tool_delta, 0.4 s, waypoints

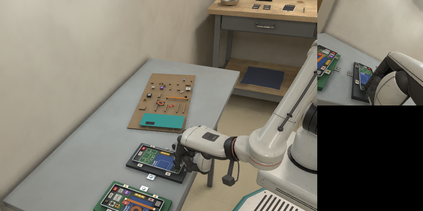R 28 674 637, -40 89 21, -68 -44 59, 0, tips 30 62 114, 24 70 177, 9 62 106, -14 57 94, -31 55 85. Base. Camera 706, -3 57 82, 100 5 0

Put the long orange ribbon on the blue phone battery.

R491506486507500500500t500500500i501498500m500500500r500500500l500500501 B500500500
